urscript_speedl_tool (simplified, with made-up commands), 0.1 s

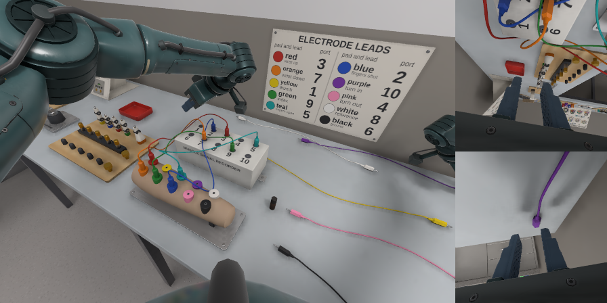R 669 436 347, 68 68 -26, 35 1 94, 28. L -103 287 517, -60 68 42, -58 -1 -82, 28. Base. Head 0 42. Camera 482, 0 67 74, 100 0 0

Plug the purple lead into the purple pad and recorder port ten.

right: speedl(in_tool([-0.002, 0.025, 0.059, 0.00, 0.00, 0.00]), a=5)
right: rq_move(199)
left: speedl(in_tool([0.000, 0.000, 0.000, 0.00, 0.00, 0.00]), a=5)
left: rq_move(191)
set_base([0.000, 0.000, 0.00])
set_head([0.00, 0.00])
